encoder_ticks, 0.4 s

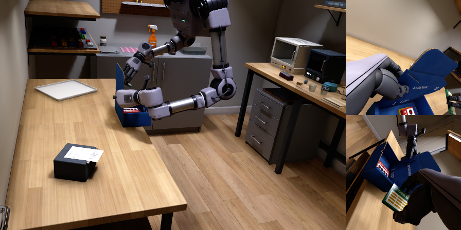R joints -41 30 118 -105 32 78, 278 -185 948, 55 3 -84, 28 94 22, 51, tips 15 15 124, 24 82 126, 5 81 125, -12 43 56, -28 40 51. L joints -18 11 96 -94 55 168, 351 77 971, -13 -92 -36, -99 11 7, 2, tips 14 -40 123, 21 -57 125, 5 -57 124, -12 -43 56, -28 -40 50. Torso joints 661. Base. Camera 652 1407 1485, -36 -84 -40, -93 34 11
1581,2385,3394,857,2415,2937,51,15,15,124,24,82,126,5,81,125,-12,43,56,-28,40,51,1842,2177,3136,980,2677,3955,2,14,-40,123,21,-57,125,5,-57,124,-12,-43,56,-28,-40,50,661,0,0,2048

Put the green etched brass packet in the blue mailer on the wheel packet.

1664,2239,3426,686,2698,2972,36,15,26,123,23,78,125,5,74,124,-12,43,56,-28,40,51,1842,2177,3135,979,2677,3956,0,17,-64,113,21,-46,121,5,-43,117,-12,-43,56,-28,-40,50,661,0,0,2048
